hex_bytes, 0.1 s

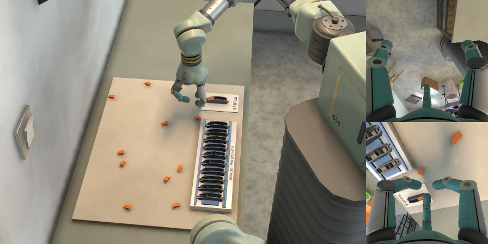R 25 1230 1303, 6 100 -7, -50 9 86, 26, tips 0 -21 132, 18 10 133, -19 10 133. L 49 1007 498, 0 100 0, -31 0 95, 142, tips 0 82 147, 71 -41 147, -71 -41 147. Base. Camera 2113, -1 71 70, 100 1 0

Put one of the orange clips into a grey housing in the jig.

8788AC7EF7E4807A0AD0F800800800800800800800800800800800800800800800000800800800800800800800800800800800800
